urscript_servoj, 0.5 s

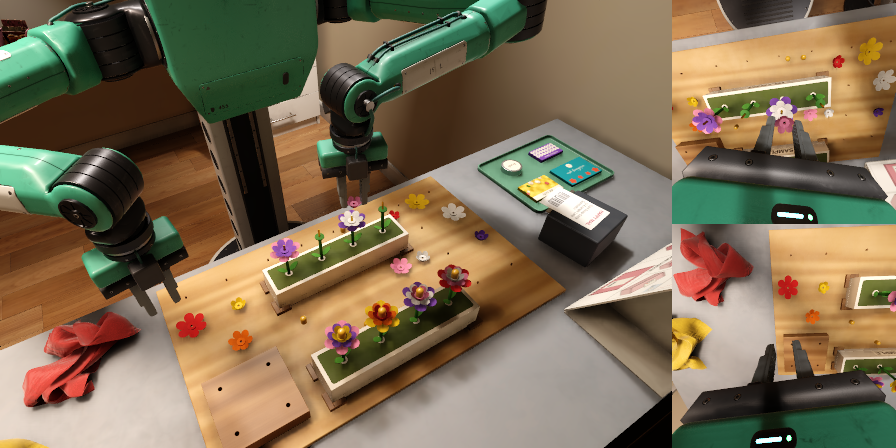R joints 96 60 -95 109 -87 89 -139, 548 -320 204, 0 0 -100, -15 99 0, 25. L joints 95 26 -96 112 92 -85 68, 488 39 185, 0 0 -100, 31 95 1, 26. Torso joints 641. Base. Camera 1005 -261 709, -64 32 -70, 49 87 -5
servoj([1.6697, 1.0430, -1.6596, 1.9031, -1.5252, 1.5527, -2.4332]) # right
rq_move(197) # right
servoj([1.6564, 0.4482, -1.6821, 1.9579, 1.6074, -1.4760, 1.1877]) # left
rq_move(194) # left
set_torso([0.641])
set_base([0.000, 0.000, 0.0000])

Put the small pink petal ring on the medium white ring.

servoj([1.6342, 0.4441, -1.6919, 1.9598, 1.5903, -1.4609, 1.1918]) # left
rq_move(197) # left
set_base([0.000, 0.000, 0.0001])
